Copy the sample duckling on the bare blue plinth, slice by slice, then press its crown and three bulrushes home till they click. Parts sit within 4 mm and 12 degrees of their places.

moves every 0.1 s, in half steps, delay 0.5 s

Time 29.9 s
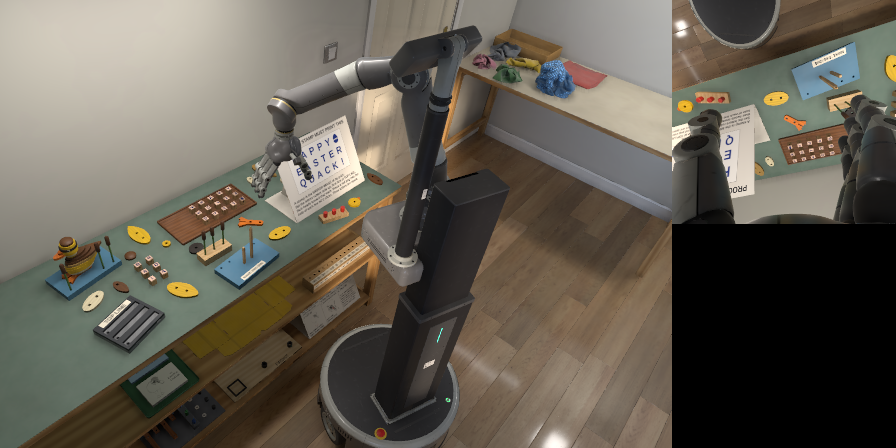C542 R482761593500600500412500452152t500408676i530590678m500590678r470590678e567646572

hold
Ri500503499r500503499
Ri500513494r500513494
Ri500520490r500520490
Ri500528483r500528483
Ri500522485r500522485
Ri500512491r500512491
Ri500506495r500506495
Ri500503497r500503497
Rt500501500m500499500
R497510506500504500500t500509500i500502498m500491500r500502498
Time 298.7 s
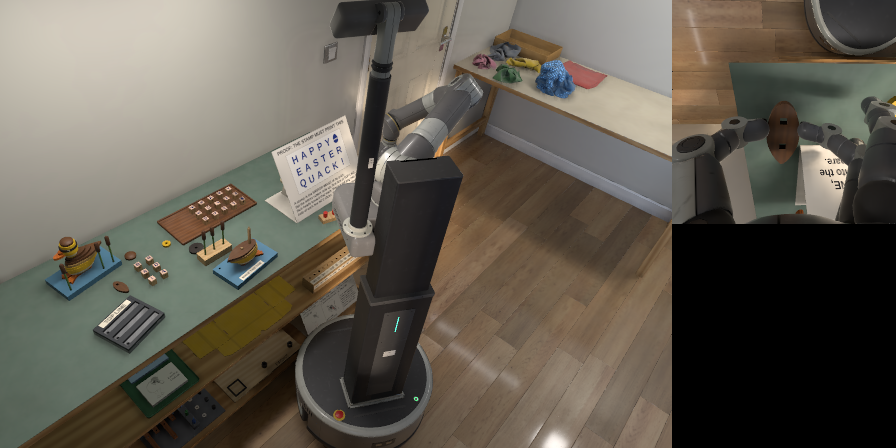C542 R580831702498600498431497428032t500471658i530600674m500526660r470600674e628697647

R437476415500472500500
R437476415497472500500
R436476417497472500500
R434476418499472501500e468476502
R433476420499472501500e465482505
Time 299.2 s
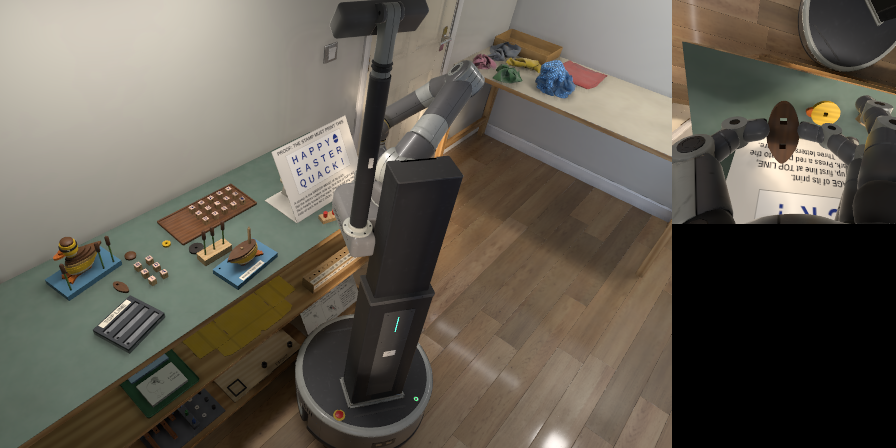C542 R565821681498600498450497413032t500471659i530595676m500526660r470595676e624683642

R433476420497472500500e458484510
R432476421497472500500e452484513
R430474423499472501500e448486514
R430476423499470501500e444490518
R429476424499470501500e440496520
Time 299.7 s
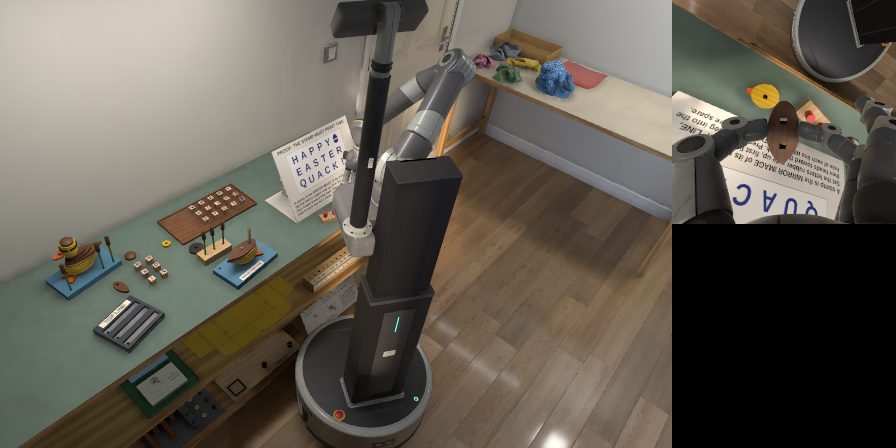C542 R547814658499600498475497403032t500471659i530595676m500526660r470595676e615674641

R425476426499472501500e431498520
R423476427500472500500e426500520
R423476427500472500500
R425476428497472500500
R422474431497472500500
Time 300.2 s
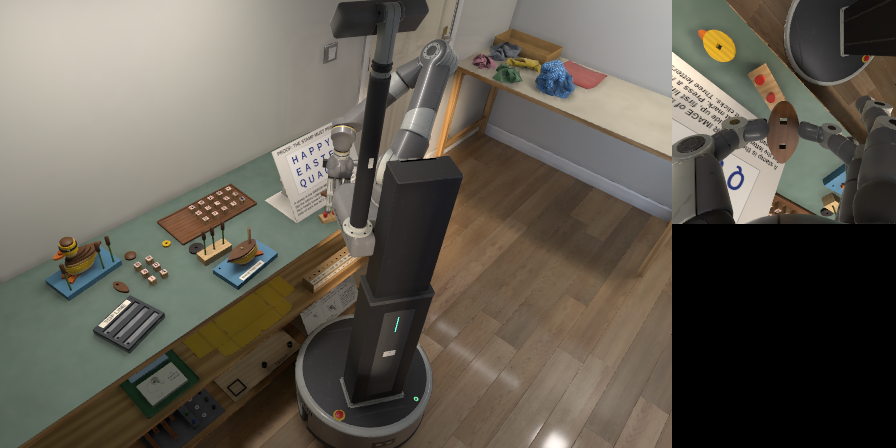C542 R528807636500600497503497400032t500471659i530595676m500526660r470595676e600669645

R421474433499472501500
R419476431499472501500e412512505
R419476434499472501500e411516504
R418476436499472501500e409512494
R418478436499472501500e409512485
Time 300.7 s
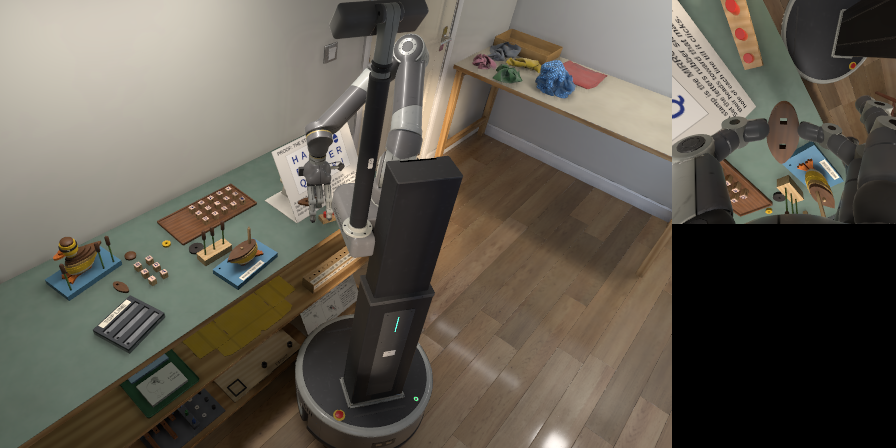C542 R507800616501600497529497404032t500471659i530595676m500526660r470595676e578668649

R416480434500472500500e410514481
R415484436500472500500
R416490437499472501500
R422502443499474501500
R432512449499476501500
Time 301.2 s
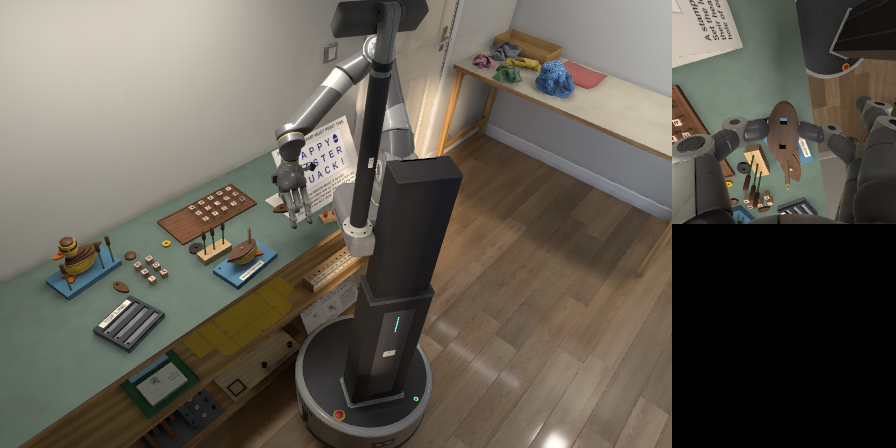C542 R485793598502600497554497416032t500471659i530595676m500526660r470595676e553670649

R445516459500480503500e437530479
R457516470500486503500
R470514480500492503500
R483510486500494500500
R493504493
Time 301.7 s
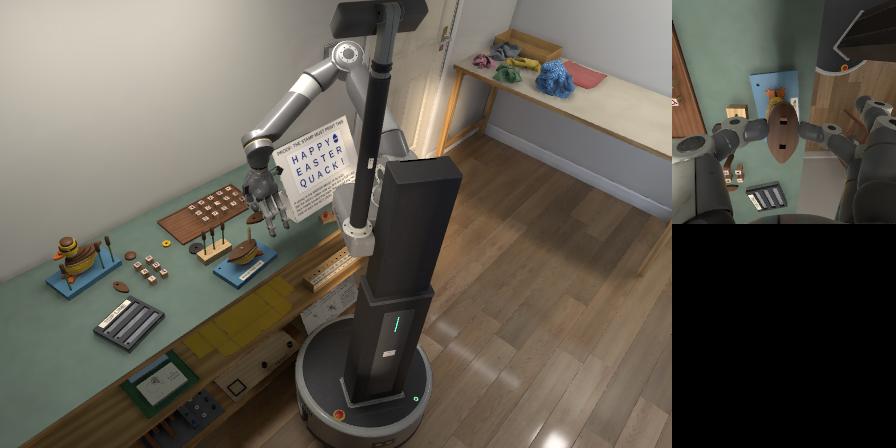C542 R462792581503600497574496433032t500471659i530595676m500526660r470595676e527675642

R499502499
R501500501500500503500
hold
hold
hold
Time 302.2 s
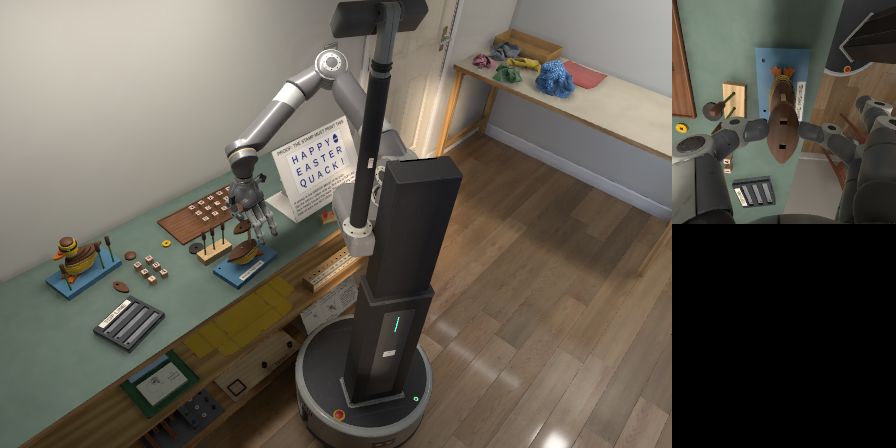C542 R453795574503600498581496441032t500471659i530595676m500526660r470595676e515681637

hold
R501506499501500499500
R503514500
R501516499501500499500
R501512499
R501508499
R500508497
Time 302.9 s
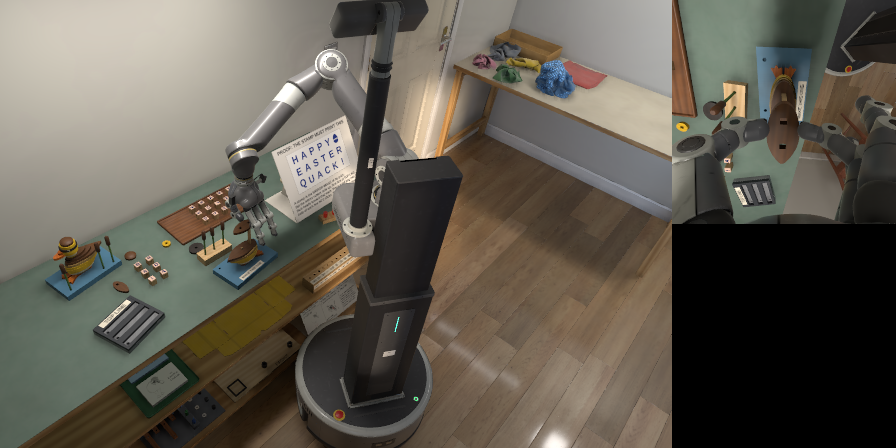C542 R453795574502600498581497441032t500471659i530595676m500526660r470595676e515681637

R500508500
R500508500
hold
hold
hold
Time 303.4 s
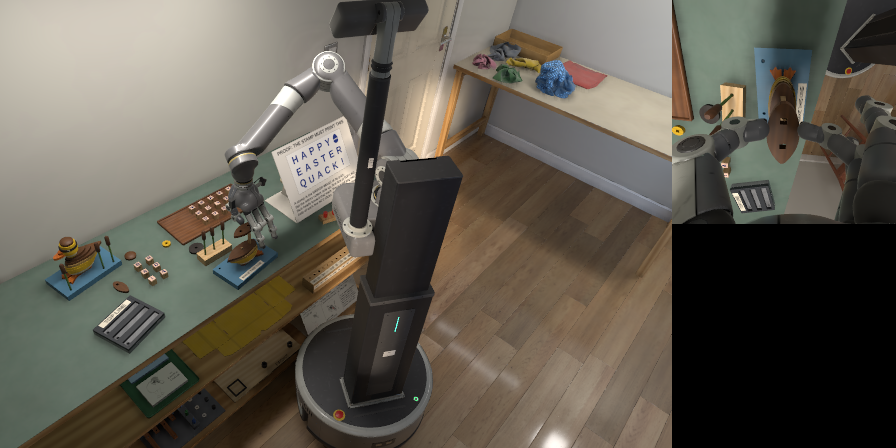C542 R453799574503600499581497441032t500471659i530595676m500526660r470595676e513683636

R501506501499498501500
R501516501
R499526501
R500532500
R500534500e489526506
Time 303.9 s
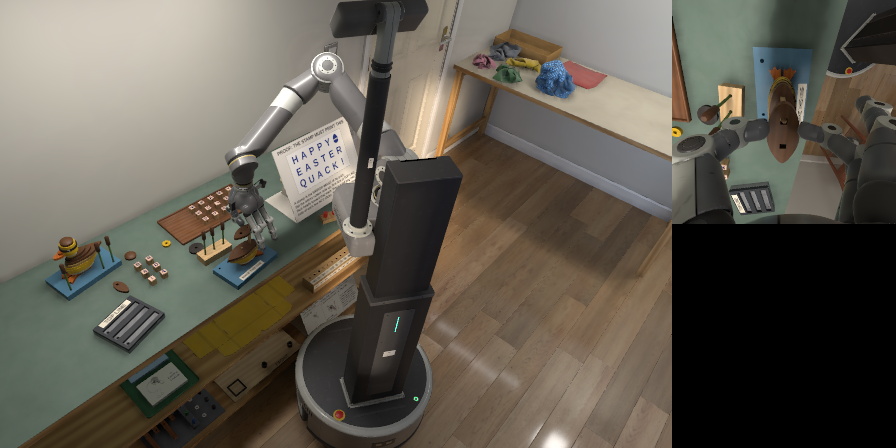C542 R453800574503600499581497441032t500471658i530595676m500526660r470595676e512684636

R500534500e489526506
R500534500
R500534500
R500524500
R500514500
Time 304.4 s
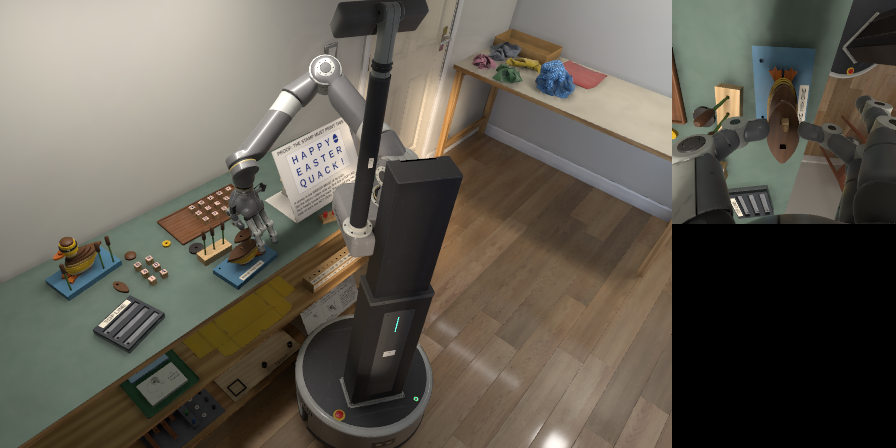C542 R453806574503600498581497442032t500471658i530595676m500526660r470595676e510686636

R500510500
R500512500
R500516500
R500520500
hold
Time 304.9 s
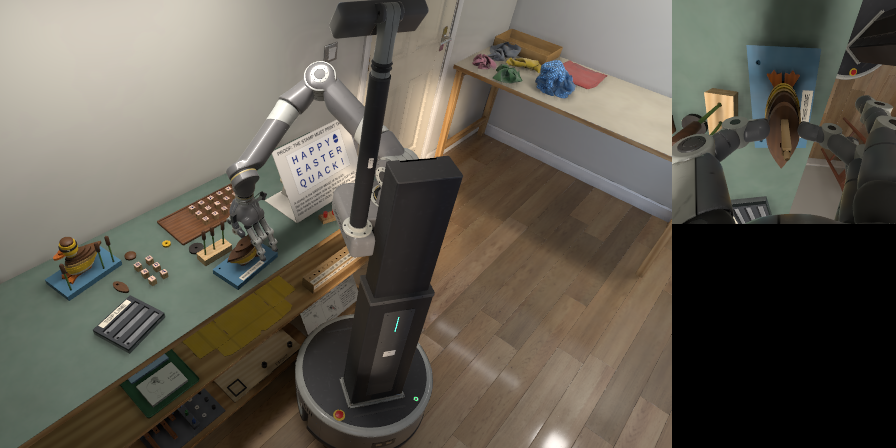C542 R453814574503600498581497442032t500471658i530595676m500526660r470595676e507692637

hold
R499498499
hold
Rt500510495m500483492
Rt500503499m500494498
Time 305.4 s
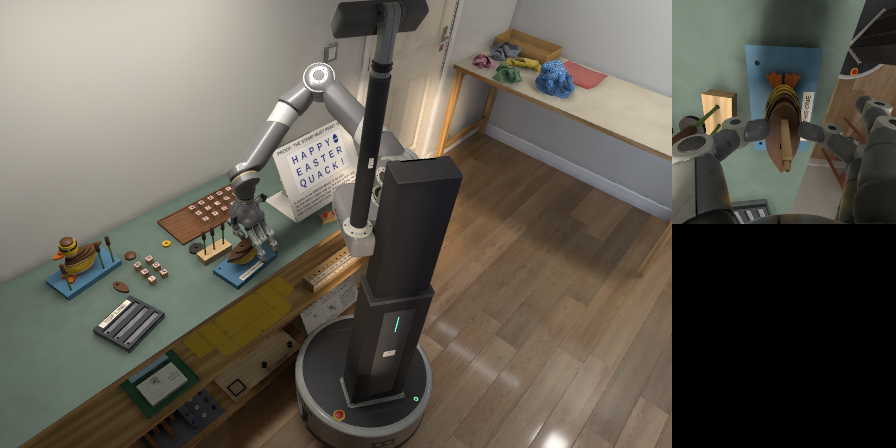C542 R453817574503600498581497442032t500472658i530595676m500527660r470595676e506694637

Rt500499500m500501500
Rt500498500m500502500
Rt500496500m500504500
Rt500495500i500502499m500505500r500502499
R501500501t500495500i500514493r500515492
Rt500497500i500517491r500517491
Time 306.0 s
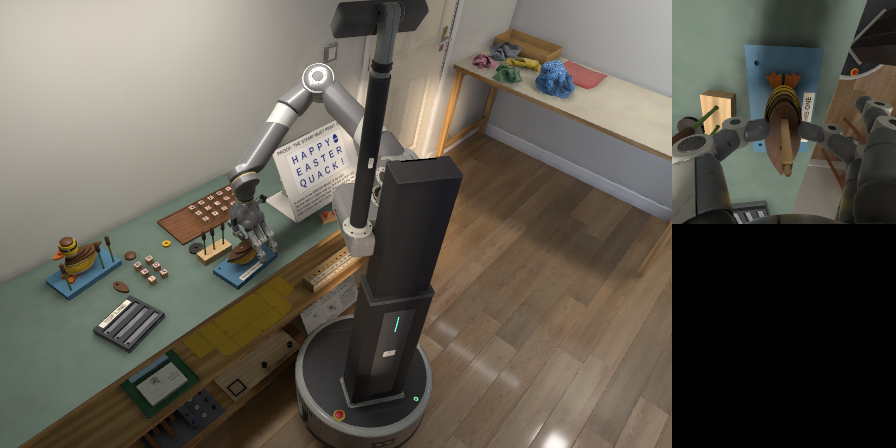C542 R453817574503600498581497442032t500471658i530595676m500526660r470595676e506694637

Ri500520488r500516490
Ri500517488r500515489
Ri500512491r500513490
Ri500507494r500509494
Rr500505496
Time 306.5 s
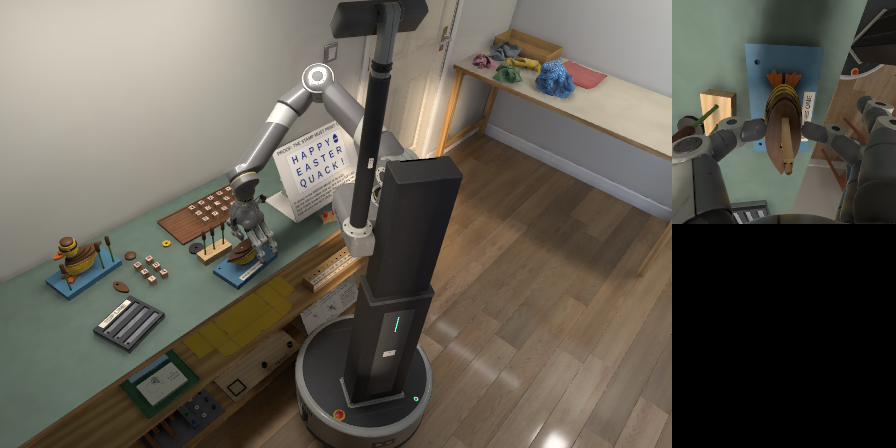C542 R453817574503600498581497442041t500467658i530598674m500531660r470598674e506694637

Ri500502498r500502498
hold
hold
hold
hold
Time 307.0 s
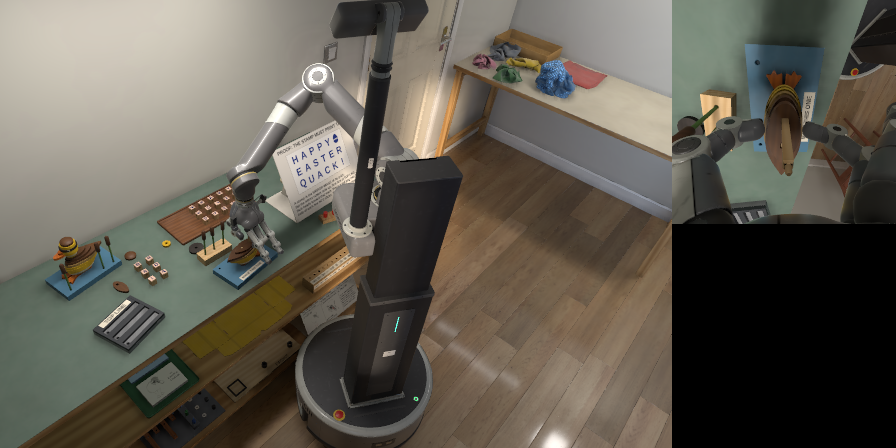C542 R453817574503600498581497442043t500466658i530622659m500532660r470622659e506694637

R503500500
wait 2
R500498500
hold
R500486500
R500466500
R500440500
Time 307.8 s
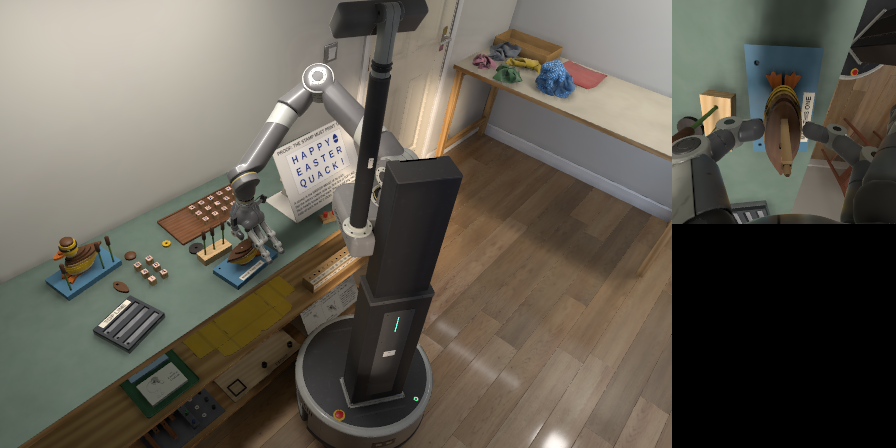C542 R453817574503600498581497442043t500466658i530624657m500532660r470624657e506694637

R497420500e530458501
R497408500501500501500e535452501
R503402500502500504500e541444495
R523408497e548442496
R548428493501500501500e552448500
R561450494e550458503
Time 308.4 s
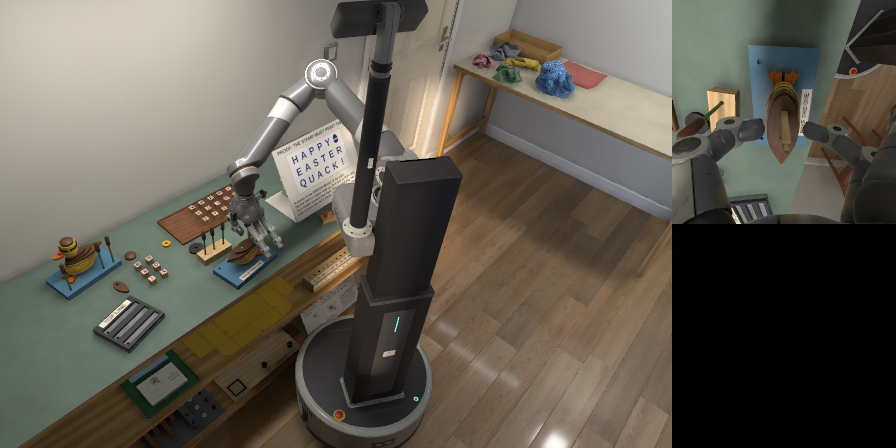C542 R453810574502600498581497442043t500466658i530624657m500532660r470624657e509689636

R555464494e545468505
R542474496e533480503
R528484496
R517490497
hold
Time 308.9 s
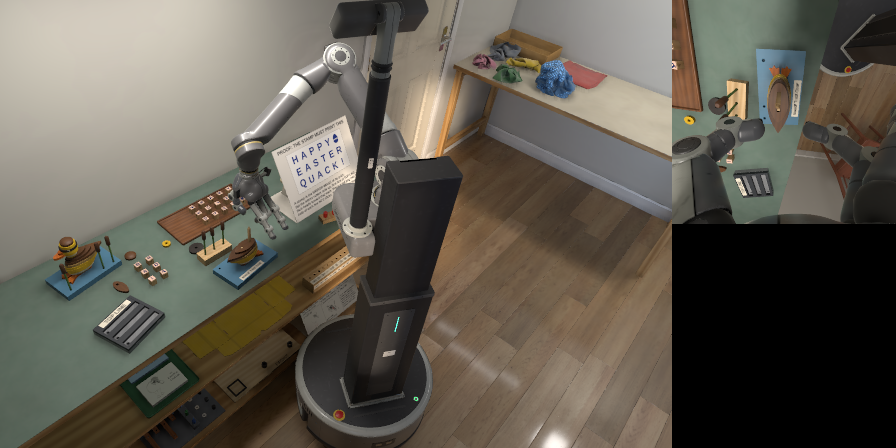C542 R458786573500600500581500442043t500465658i530624657m500532660r470624657e522674636

hold
hold
B497500500
B488500500
B475500500
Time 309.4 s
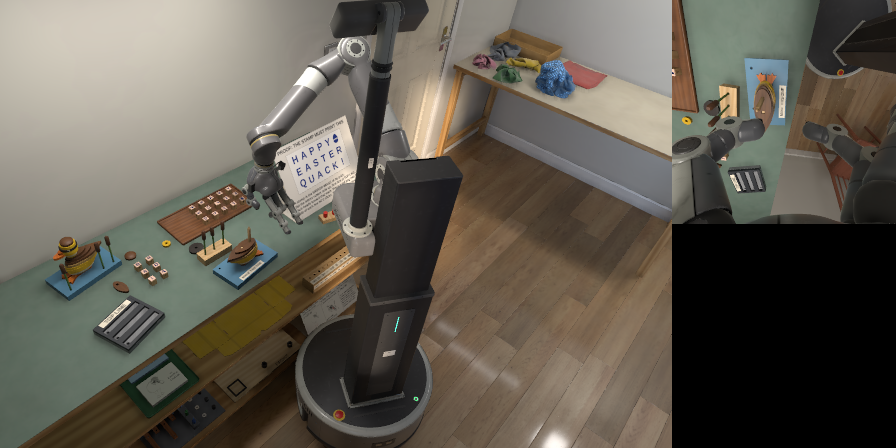C542 R468779572499600500581500442043t500465658i530624657m500532660r470624657e530668637

B463500500
B453500501
B445500501
B440500500
B438500500
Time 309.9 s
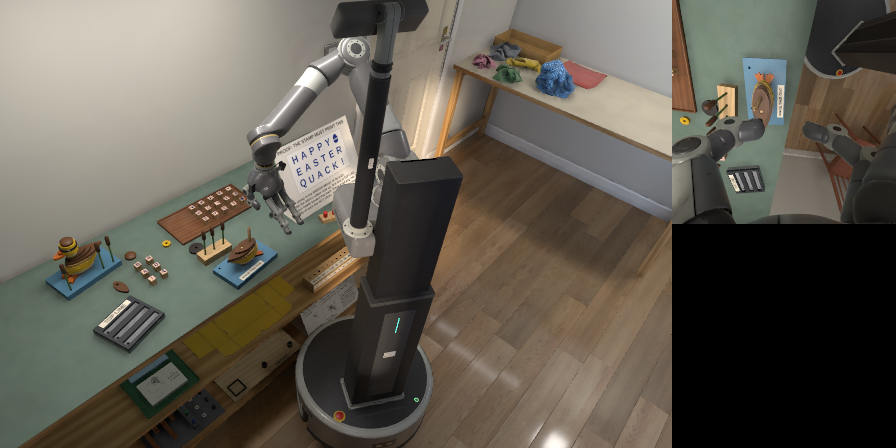C542 R469779571500600499581500442043t500465658i530624657m500532660r470624657e531668635

B440500500
B444500500
R500500503 B451500500
B460500501
B472500501
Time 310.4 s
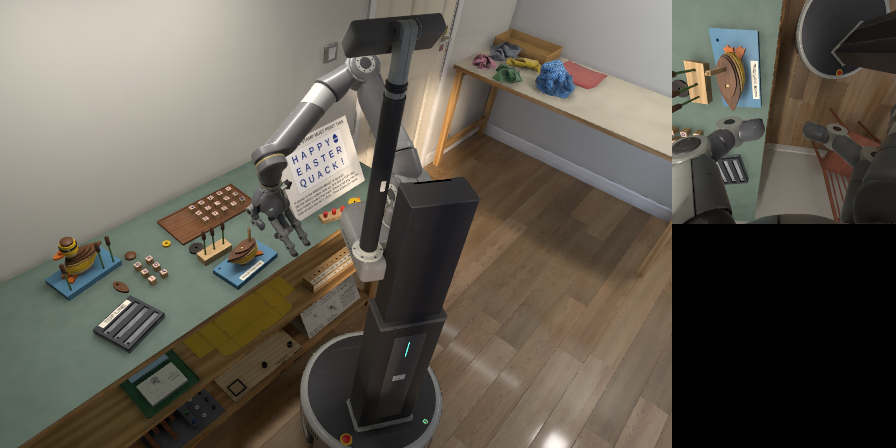C542 R476779544500600500581500442043t500465658i530624657m500532660r470624657e538668609

B485500500
B496500502
B500500508
B501500516
B500500525
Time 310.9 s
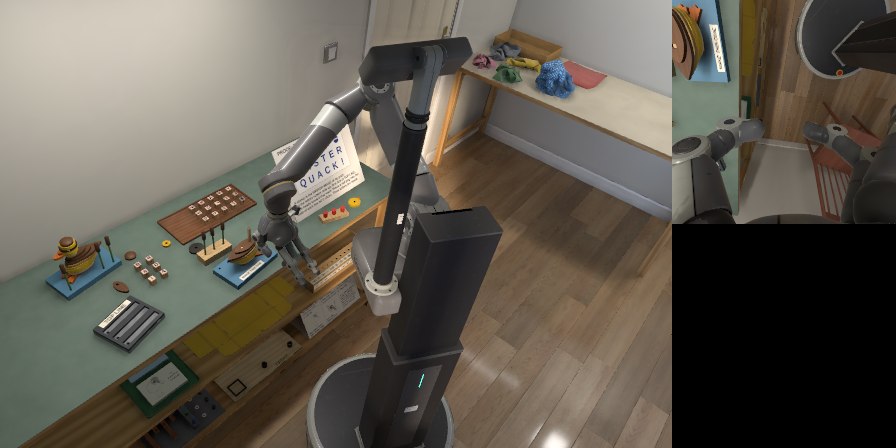C542 R484779516500600500582500442043t500465658i530624657m500532660r470624657e545668582

R500500497 B500500533
B500500541
B500500548
R501500499 B500500555
B500500561
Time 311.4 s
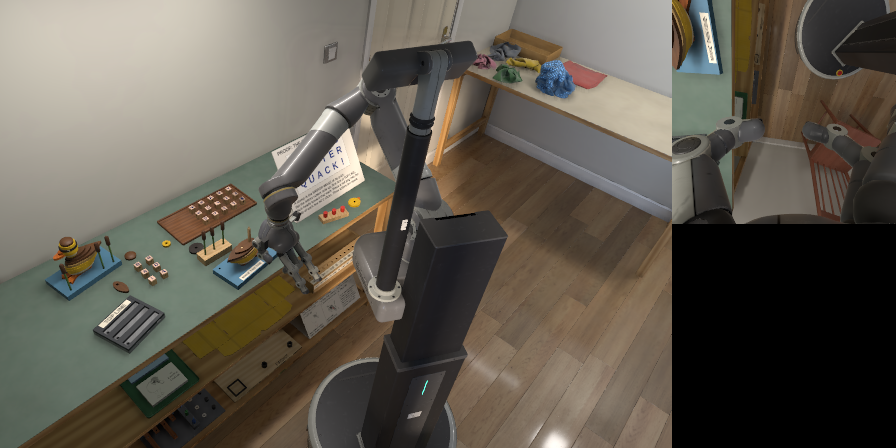C542 R484779511500600500583500444043t500465658i530624657m500532660r470624657e545668577

B500500566
B500500570
R501498499 B500500574
B500500578
B500500580
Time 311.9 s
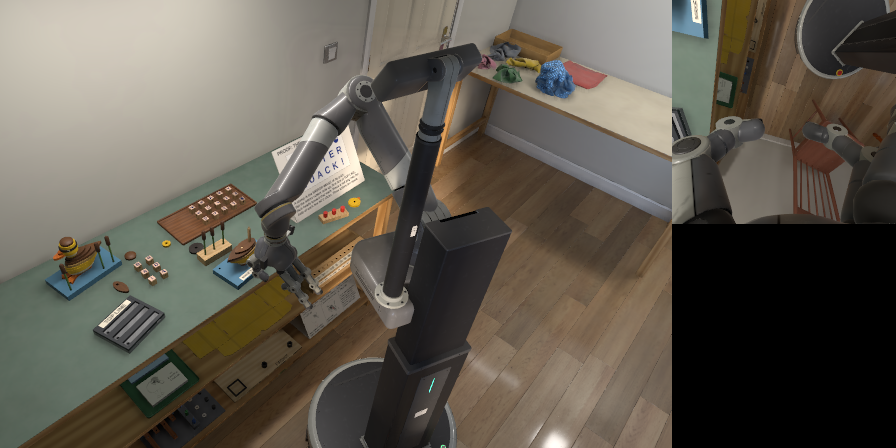C542 R484779492500600500591500458043t500465658i530624657m500532660r470624657e533668568

R500500500 B500500581
B500500582
B500500581
B500500580
B500500577
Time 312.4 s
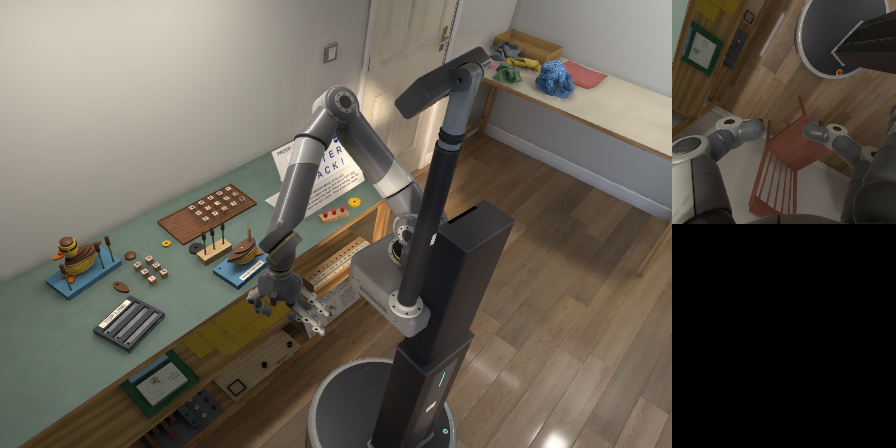C542 R491779463500600500599500485043t500465658i530624657m500532660r470624657e517668549

R500500500 B500500574
B500500570
B500500565
B500500559
B500500553
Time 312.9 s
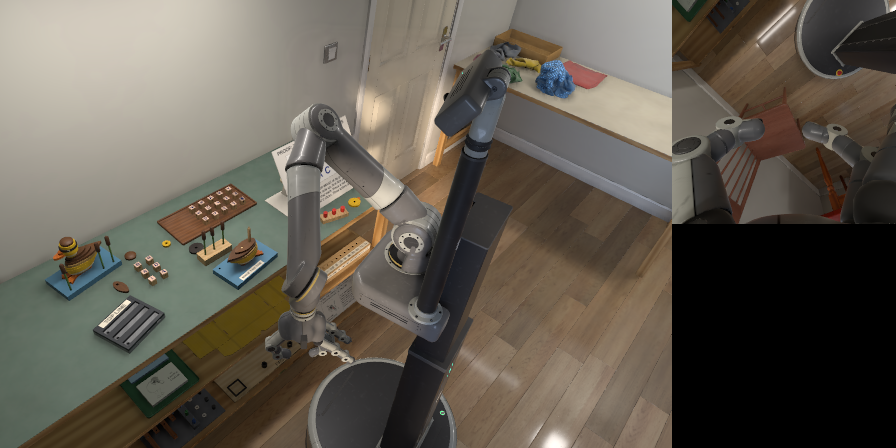C542 R508779434500600500599500516043t500465658i530624657m500532660r470624657e506668524

B500500546
R499500501 B500500539
B500500531
B500500523
B500500515
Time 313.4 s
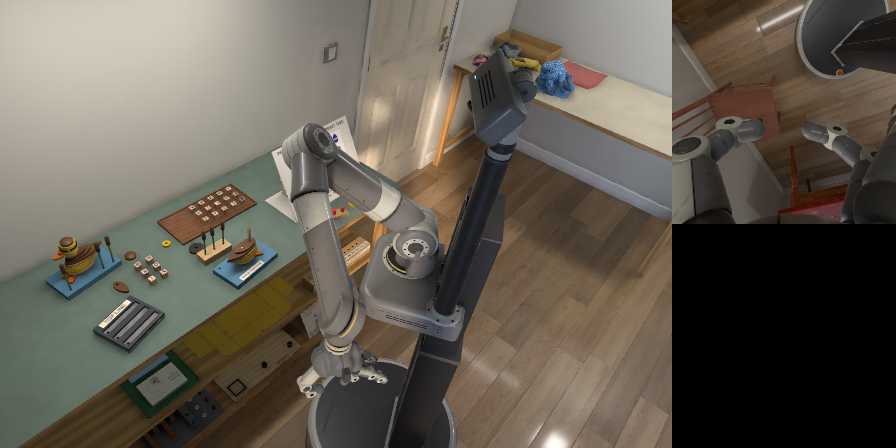C542 R528779414500600500591500541043t500465658i530624657m500532660r470624657e503668500

R499500501 B501500506
B506500501
B517500499
B530500499
B542500499
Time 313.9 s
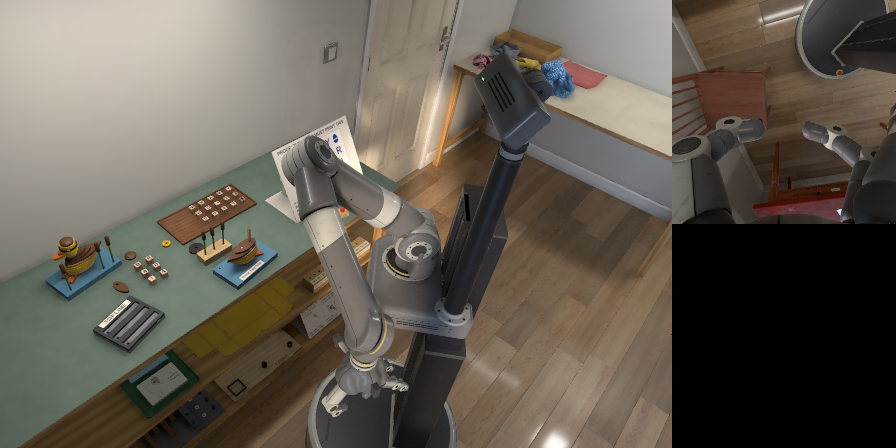C542 R540779406500600500585500553043t500465658i530624657m500532660r470624657e504668488

R496500502 B551500499
B557500499
B561499499
B562500499
B559500501
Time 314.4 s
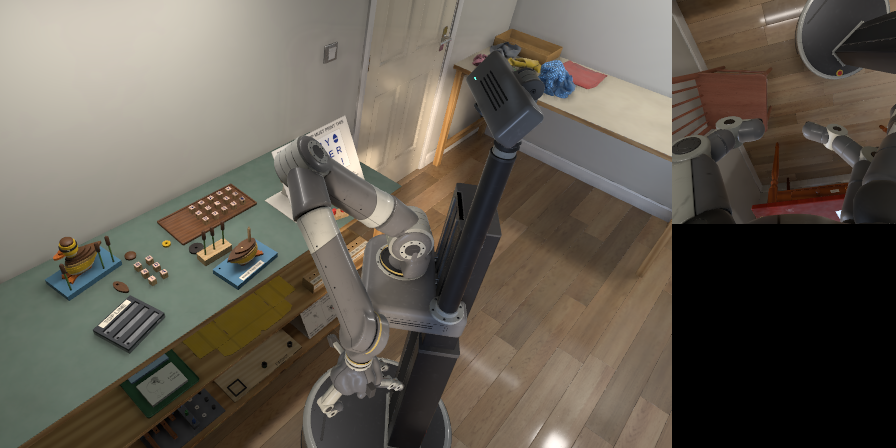C542 R535779407500600500584500554043t500465658i530624657m500532660r470624657e497668488

B554500500
B546500499
B535500500
B523500500
B510500500
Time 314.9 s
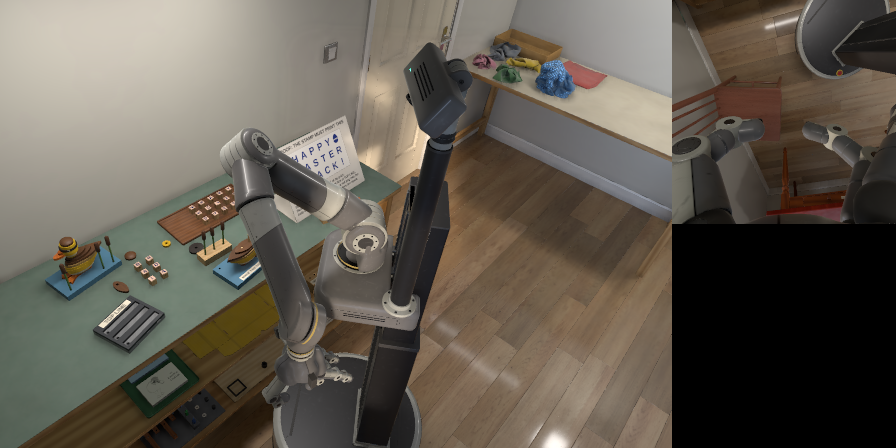C542 R502779411500600500584500554043t500465658i530624657m500532660r470624657e466668492

hold
hold
R490504507500512500500t500502500m500499500
R475508515501528501500t500506498i500498502m500493497r500498502
R467510523501540501500t500505500i500501500m500496500r500501500
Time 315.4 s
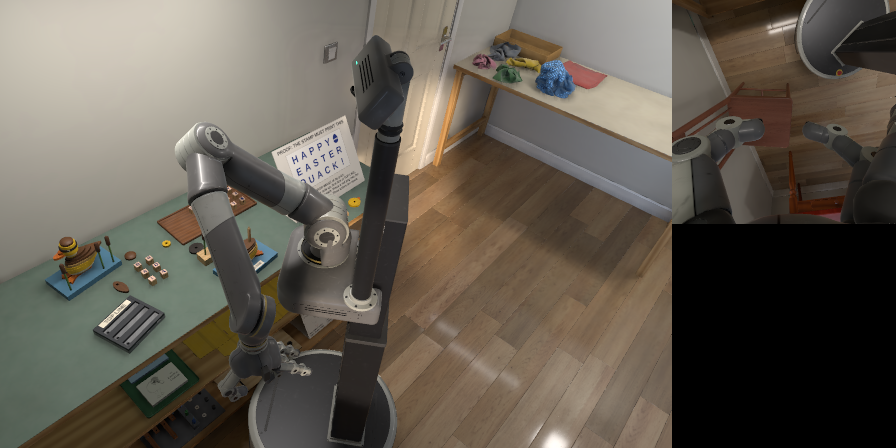C542 R480779413501600500584500554043t500465658i530624657m500532660r470624657e443668495

R461512529503548500500t500504499i500499501m500494498r500499501
R456514532504554501500t500508497i500495504m500488495r500494505
R450516532504558501500t500500499i500500499m500498500r500499500e498500528
R451516534503560500500t500504499i500501499m500494499r500497503e495504531
R450516535504560498500t500497502i500505496m500506504r500504497e497500530
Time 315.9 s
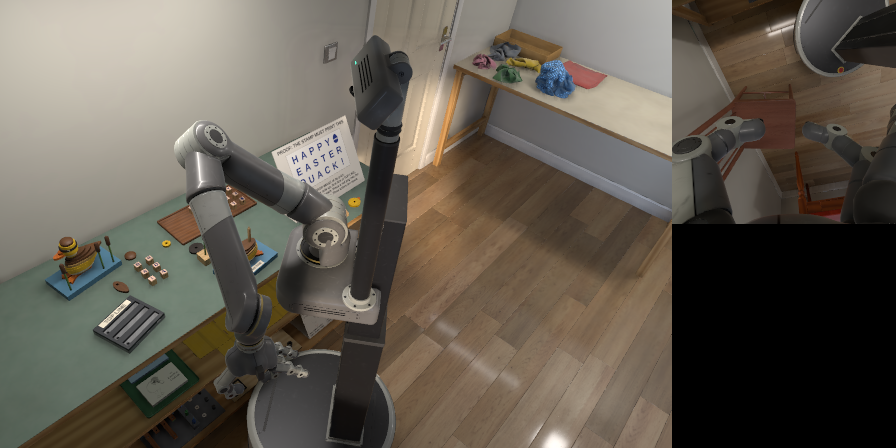C542 R477780415500600500589500545040t500467658i530624657m500530660r470624657e443668496

R450516535506560500500t500498502i500505496m500505502e498500528
R449516534504560501500i500505496e498502528
R450516532503560500500i500504496r500501499
R450516535503560497500
R451516537503558497500
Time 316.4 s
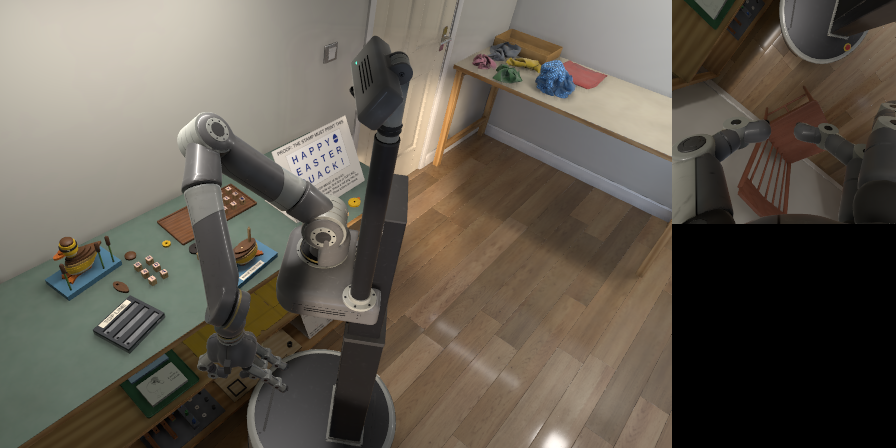C542 R465784423501600503600500494026t500473656i530618663m500522658r470622659e443667505

R450516535504558498500
R449516534503560497500
R449516534503560497500e494512533
R451516537503560497500r500502498e494514536
R450516535501560496500
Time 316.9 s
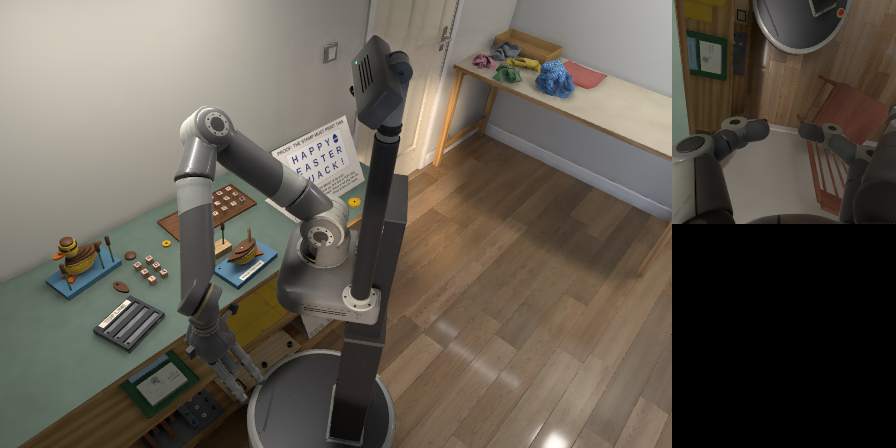C542 R451789433505600505580499439032t500471658i530624658m500526660r470624658e442667513

R450516535500560497500
R450516535500558497500
R451516537500558497500
R450518535500560497500
R450516535500560497500e498514537
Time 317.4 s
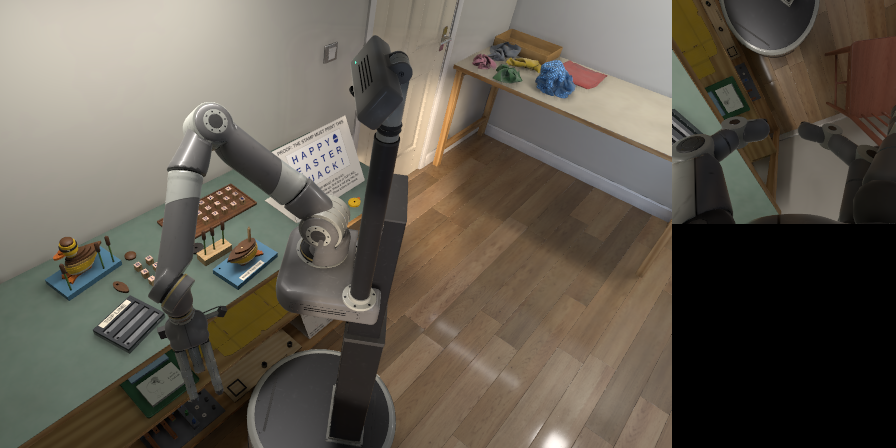C542 R437793443511599504533500406033t500471658i530625657m500527660r470623658e441670522

R451516537498560496500e500514538
R450516535497560497500e504510534
R453516535497558497500
R451516534497558497500
R451516537497560497500
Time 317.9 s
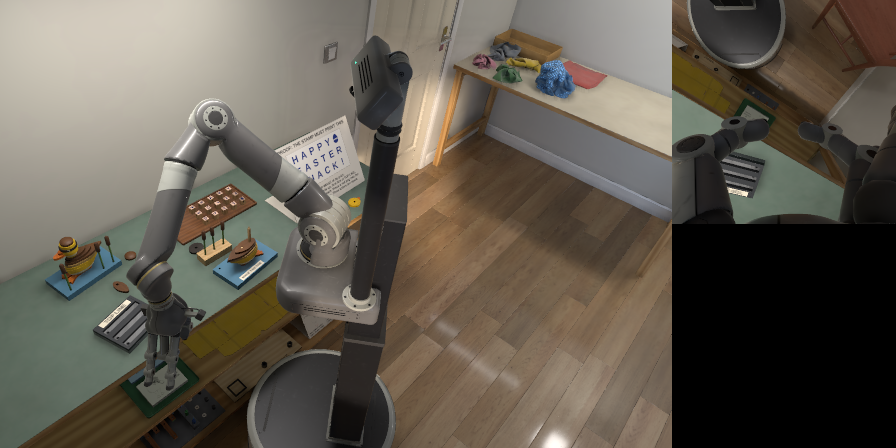C542 R424798452514599496476500403033t500471658i530625657m500527660r470623659e441672530

R451516537497560500500
R451516537497560500500
R453516535497560500500e505504521
R453516535497560500500
R453516535499560501500
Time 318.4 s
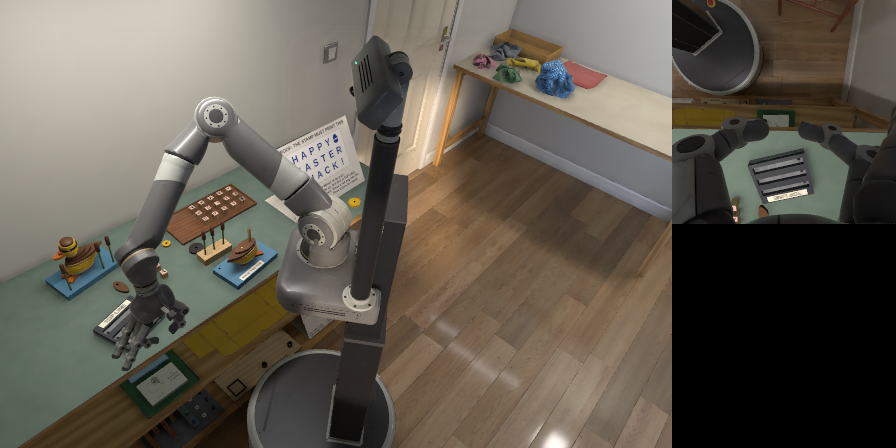C542 R410802462513598487427500432033t500471658i530625657m500527660r470623659e441675539

R453516532499558501500
R453516532499558501500
R451516537501560501500
R453516535501560501500
R454516531500560503500e494496478
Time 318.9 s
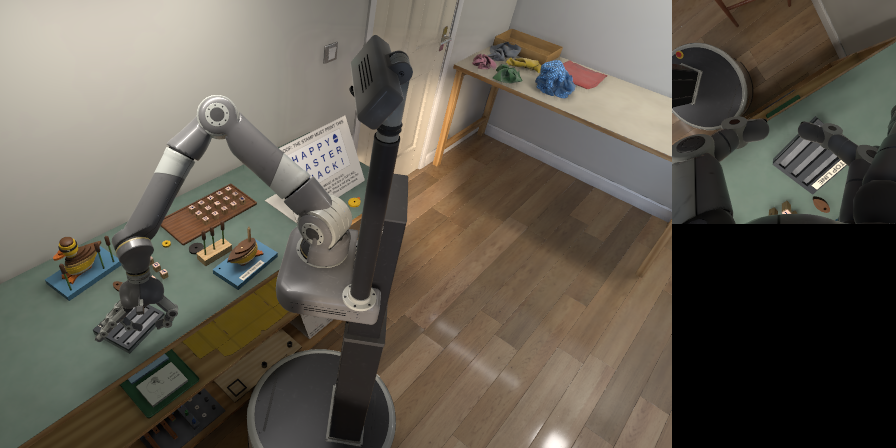C542 R396807472504598479401501484033t500471658i530625657m500527660r470623659e443676544

R451516534500560503500
R453516535500560500500
R451514534501560501500
R451516531501560501500
R451516531501560501500
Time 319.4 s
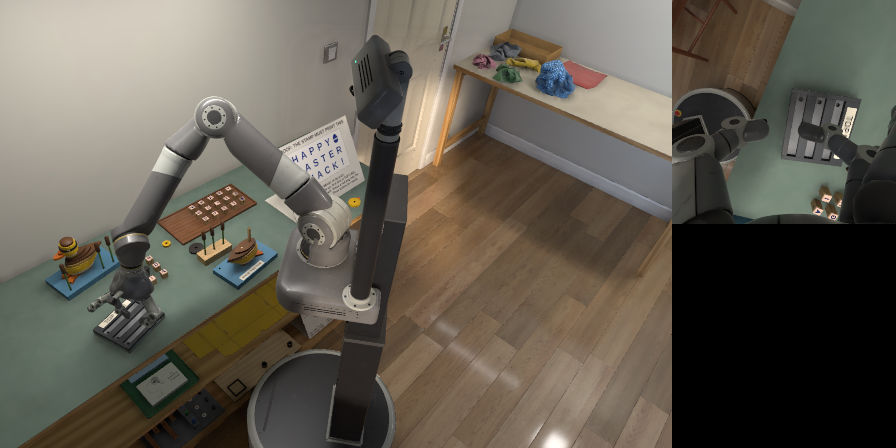C542 R383812481492598480409501540033t500471658i530625657m500527660r470623659e442675540

R451516534501560501500
R451514534501560501500
R451516531501560501500e481520459
R451516531501560501500
R451516534501560501500
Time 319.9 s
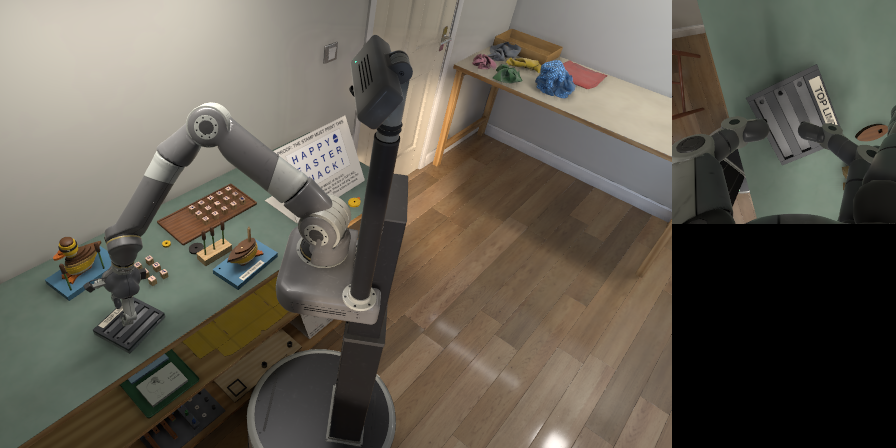C542 R369816490482598488446501584033t500471658i530625657m500527660r470623659e439675531

R455514529501554501500
R460514525501548501500
R467512521501540501500
R472508518501532501500
R482504513501522501500
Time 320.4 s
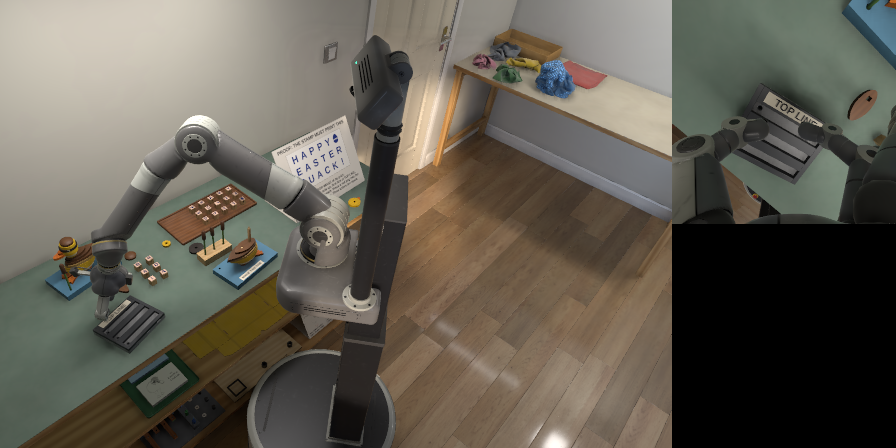C542 R355821500479598500502501600033t500471658i530625657m500527660r470623659e434680521

R490504507501514501500
R494502503
R499500501500502500500
hold
hold
